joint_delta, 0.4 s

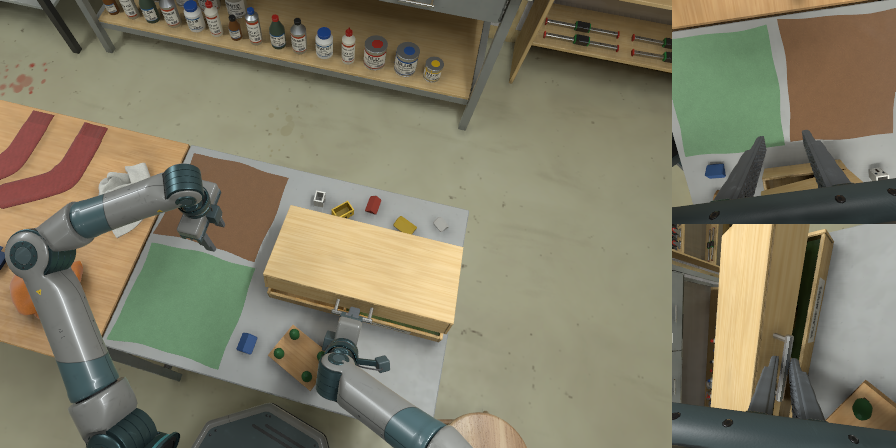R joints 146 24 -122 131 -97 52 4, 546 -56 137, 61 15 -78, -76 -19 -63, 17. L joints 128 51 -102 98 -65 103 -28, 552 336 178, 0 0 -100, 97 25 0, 55. Torso joints 457. Base. Camera 305 -140 1265, 35 19 -92, 48 -88 0

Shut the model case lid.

R501496500497507502493508
